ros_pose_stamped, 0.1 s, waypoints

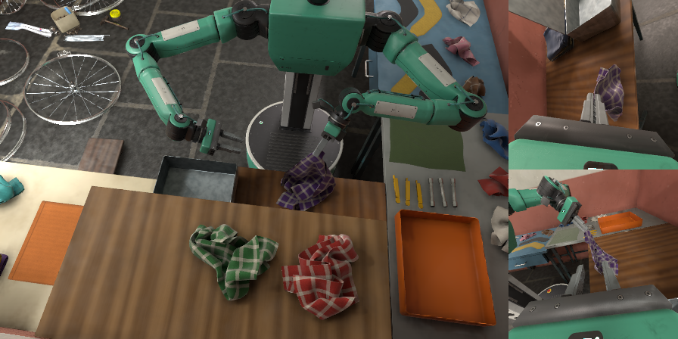R 540 -215 253, 1 94 -34, 100 -1 -1, 34. L 516 55 220, 54 -38 -75, -74 20 -64, 2. Base. Camera 1162 -67 1277, -46 -7 -88, -13 99 -1
right_pose: {position: {x: 0.5403, y: -0.2146, z: 0.2530}, orientation: {x: -0.584, y: -0.573, z: -0.406, w: 0.407}}
right_gripper: {position: 0.0340}
left_pose: {position: {x: 0.5156, y: 0.0554, z: 0.2202}, orientation: {x: -0.536, y: 0.766, z: -0.335, w: 0.120}}
left_gripper: {position: 0.0020}
base: {forward: 0.0000, left: 0.0000, turn_left: 0.000}

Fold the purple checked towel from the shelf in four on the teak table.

right_pose: {position: {x: 0.5403, y: -0.2143, z: 0.2529}, orientation: {x: -0.585, y: -0.574, z: -0.405, w: 0.405}}
left_pose: {position: {x: 0.5259, y: 0.0513, z: 0.2723}, orientation: {x: -0.592, y: 0.744, z: -0.307, w: 0.046}}
left_gripper: {position: 0.0030}
base: {forward: -0.0001, left: 0.0000, turn_left: 0.000}
